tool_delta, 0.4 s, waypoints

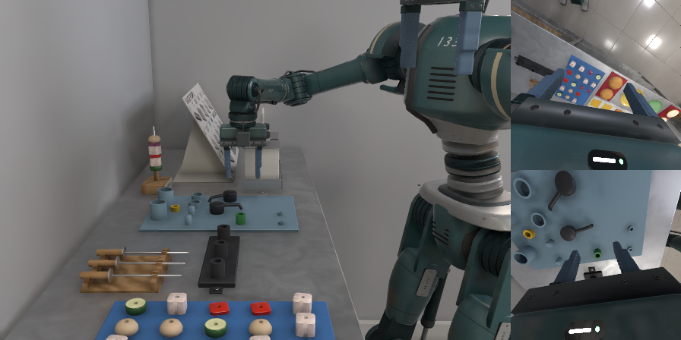R -31 352 1218, 0 100 1, 100 0 5, 61. L 234 47 684, 0 100 0, 28 0 -96, 110. Base. Camera 1341, 0 27 96, 100 0 0

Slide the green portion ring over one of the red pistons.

R443487547500499485500 L500500500 B500500500
